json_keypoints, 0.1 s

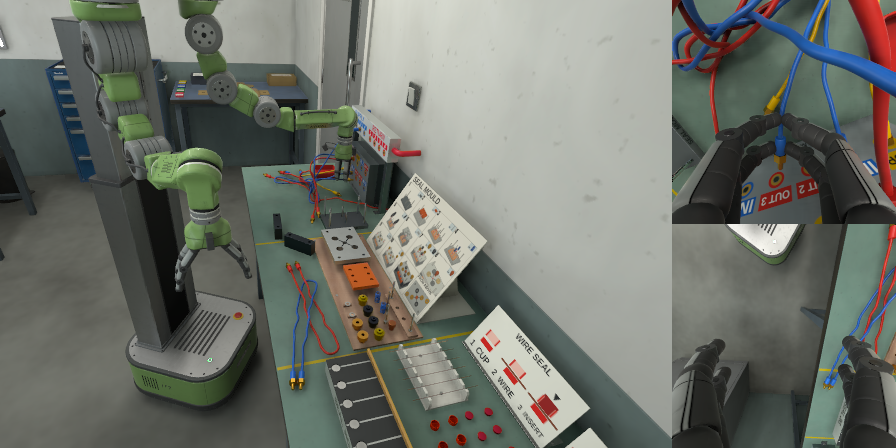R 406 -420 187, 0 0 -100, 82 57 0, 126, tips 18 -74 147, 18 74 147, -18 74 147, -18 -74 147. L 516 433 79, 0 0 -100, -6 100 0, 0, tips 18 4 148, 18 -10 148, -18 -16 146, -18 8 146. Base. Camera 801 -1021 756, -17 83 -52, 97 24 6
{"right": {"points": [406.2, -419.4, 307.0, 346.1, -461.3, 187.1, 466.1, -377.9, 186.9], "thumb": [18.4, -73.8, 146.7], "index": [18.4, 73.7, 146.7], "middle": [-18.4, 73.7, 146.7], "ring": [-18.4, -73.6, 146.7]}, "left": {"points": [516.2, 432.4, 199.0, 515.5, 442.7, 79.0, 516.8, 422.8, 78.9], "thumb": [18.3, 4.0, 147.5], "index": [18.4, -10.1, 147.6], "middle": [-18.4, -15.5, 146.3], "ring": [-18.4, 7.9, 146.0]}, "base": [0.0, 0.0, 0.000]}

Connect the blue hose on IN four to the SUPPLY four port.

{"right": {"points": [405.9, -419.3, 307.1, 345.9, -461.2, 187.1, 465.8, -377.8, 187.0]}, "left": {"points": [515.8, 432.8, 202.4, 515.0, 443.1, 82.4, 516.3, 423.1, 82.4], "thumb": [18.3, -11.0, 139.6], "index": [18.4, 11.9, 136.6], "middle": [-18.4, 2.5, 138.3], "ring": [-18.4, -8.2, 138.0]}, "base": [0.1, 0.1, 0.000]}
